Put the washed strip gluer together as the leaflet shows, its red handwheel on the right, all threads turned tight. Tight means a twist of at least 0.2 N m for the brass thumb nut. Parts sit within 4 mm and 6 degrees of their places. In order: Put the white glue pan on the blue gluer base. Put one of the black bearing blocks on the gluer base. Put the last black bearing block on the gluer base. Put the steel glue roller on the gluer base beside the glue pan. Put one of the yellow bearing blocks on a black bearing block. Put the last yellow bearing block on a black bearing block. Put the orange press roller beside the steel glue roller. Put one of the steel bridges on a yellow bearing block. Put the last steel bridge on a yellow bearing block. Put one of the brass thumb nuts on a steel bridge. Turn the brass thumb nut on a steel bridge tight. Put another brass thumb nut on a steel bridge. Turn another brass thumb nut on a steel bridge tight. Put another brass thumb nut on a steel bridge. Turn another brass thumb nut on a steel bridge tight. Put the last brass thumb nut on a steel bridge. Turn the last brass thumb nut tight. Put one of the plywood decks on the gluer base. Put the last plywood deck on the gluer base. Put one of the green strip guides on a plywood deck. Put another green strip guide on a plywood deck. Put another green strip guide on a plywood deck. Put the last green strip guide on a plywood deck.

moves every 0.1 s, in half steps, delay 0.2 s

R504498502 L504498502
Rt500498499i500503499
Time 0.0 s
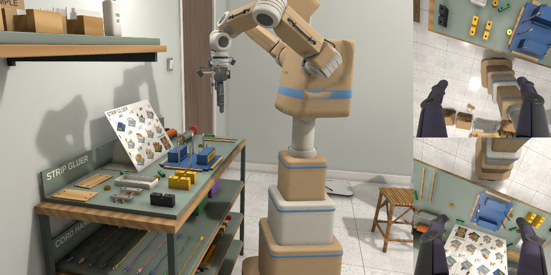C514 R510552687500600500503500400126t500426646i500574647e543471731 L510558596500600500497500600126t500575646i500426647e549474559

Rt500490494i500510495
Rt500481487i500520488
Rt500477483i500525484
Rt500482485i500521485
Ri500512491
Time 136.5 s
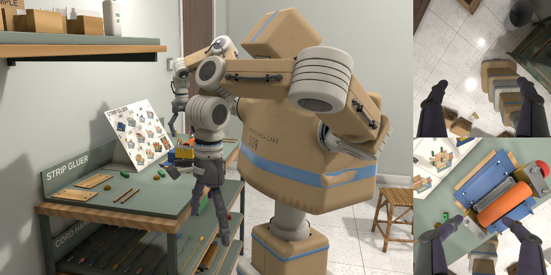C514 R467599656500600501580499560072t500456646i500544647e516505634 L498593428500600500457500590126t500575646i500426647e545517404

R456500408497432501500t500504500i500495500
R457500410498434499500t500505500i500490500e459500484
R459498411498434499500t500505500i500495500e457502483
R459498411497434501500t500505500i500495500e454504481
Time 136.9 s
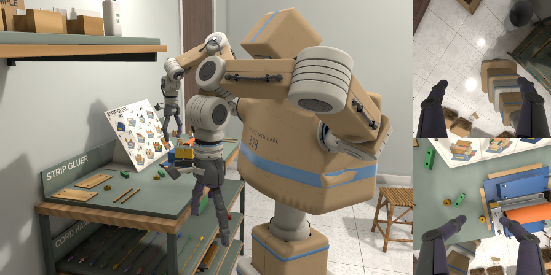C514 R457599637500600501541499591059t500463646i500539647e508503630 L498593428500600500457500590126t500575646i500426647e545517404

R459502411497434501500t500505500i500495500e450502475
R461512416497436501500t500505500i500495500e445504471
R470532431499448502500t500504500i500494500e445514477
R480552456499468502500i500497499
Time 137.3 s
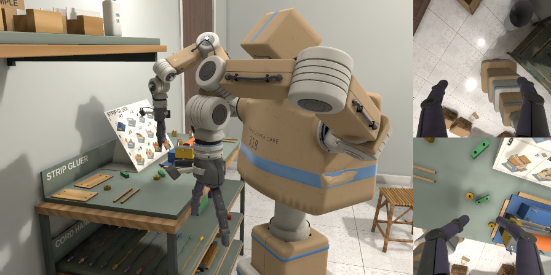C514 R448600619500600501493499600047t500469646i500532647e498503625 L498593428500600500457500590126t500575646i500426647e546517404

R492560479497484501500t500506499i500491498
R499554493t500501500i500498500
R503534499
R504516500
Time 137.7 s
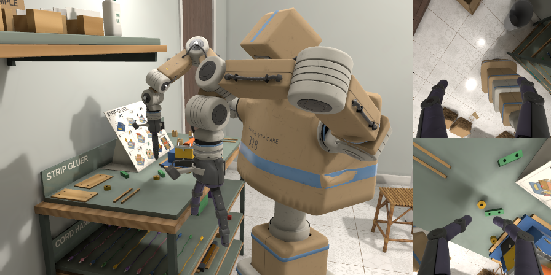C514 R444612613500600500478500598035t500474646i500526646e490509625 L498593428500600500457500590126t500575646i500426647e546517404

R503506499i500501500
R503502499
R503500499
hold
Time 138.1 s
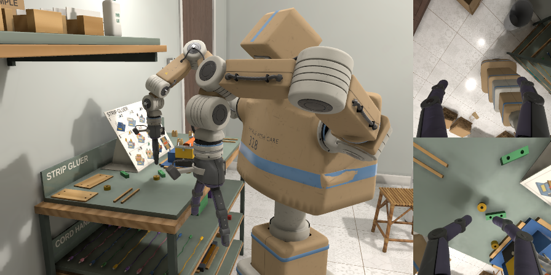C514 R444615613500600500478500598038t500472646i500527647e489511625 L498593428500600500457500590126t500575646i500426647e546517404

hold
hold
R502516501502498501500
R502536501
R504550502
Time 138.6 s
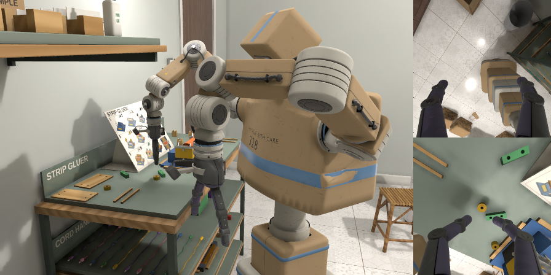C514 R444616613500600500478500598039t500472646i500527647e488512625 L498593428500600500457500590126t500575646i500426647e546517404

R504552500
R503548499
R503536499
R503526499
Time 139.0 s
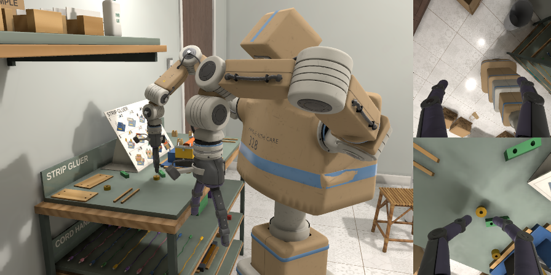C514 R444627613500600501477499597039t500472646i500527647e483518626 L498593428500600500457500590126t500575646i500426647e546517404

R503518499
R504510500
hold
hold
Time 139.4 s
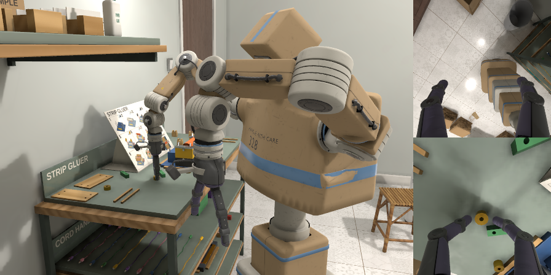C514 R444633613500600501477499597039t500472646i500527647e481522627 L498593428500600500457500590126t500575646i500426647e546517404

Rt500506500i500494500
Rt500512500i500488500
Rt500512500i500488500
Rt500503499i500496499
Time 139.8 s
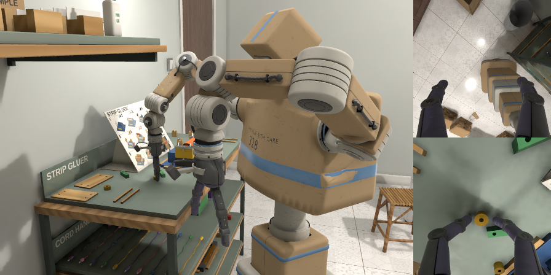C514 R444633613500600501477499597034t500475646i500525647e481522627 L498593428500600500457500590126t500575646i500426647e546517404

Rt500509496i500487495
Rt500516492i500475488
Rt500521490i500470485
hold
